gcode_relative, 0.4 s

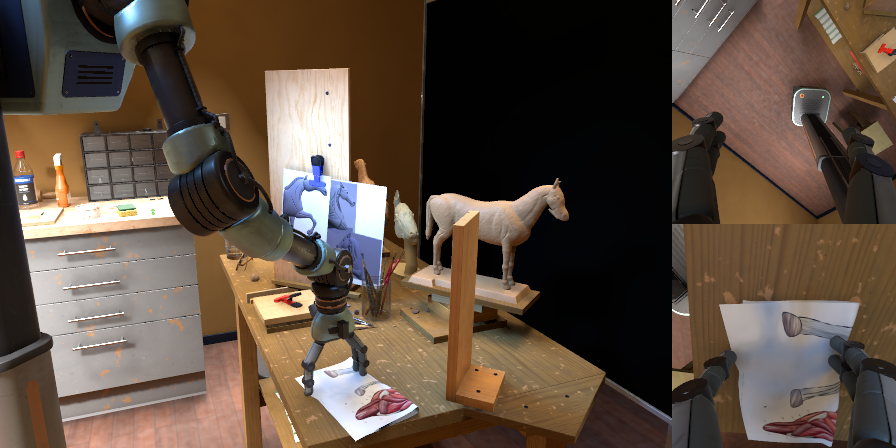R 271 -443 799, 4 -2 -100, 86 -51 5, 104, tips 0 -63 147, 12 59 149, -12 59 149. L 313 327 1377, 0 0 -100, 0 -100 0, 126, tips 0 75 145, 12 -74 147, -12 -74 147. Camera -561 -846 1353, 87 42 -25, 43 -90 -1

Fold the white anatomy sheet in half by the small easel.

T1 G91 G1 X-3.5 Y2.0 Z-2.7 A1.3 B2.1 C0.0 S81.1
T1 M100 (thumb) 0.0 6.9 -1.0
T1 M100 (index) 0.0 -6.2 -1.0
T1 M100 (middle) 0.0 -6.2 -1.2
